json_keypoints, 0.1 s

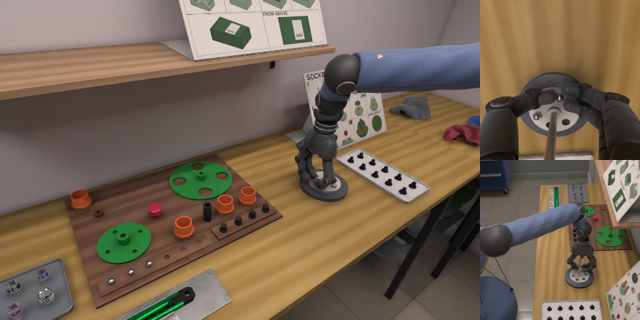R 771 -246 27, -1 -1 -100, 100 -8 -1, 8, tips 0 -18 159, 15 10 159, -15 16 161. Base. Camera 262 327 574, 71 -43 -55, -48 -87 6
{"arm": {"points": [771.4, -245.2, 147.0, 756.6, -244.9, 27.1, 784.8, -247.0, 27.0], "thumb": [0.0, -17.5, 159.3], "index": [15.2, 10.4, 159.0], "middle": [-15.2, 16.2, 161.0]}, "base": [0.0, 0.0, 0.000]}

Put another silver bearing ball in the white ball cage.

{"arm": {"points": [770.5, -243.6, 156.4, 747.9, -242.7, 36.5, 791.8, -246.0, 36.3], "thumb": [0.0, -26.5, 159.3], "index": [15.2, 23.4, 160.0], "middle": [-15.2, 25.2, 161.0]}}
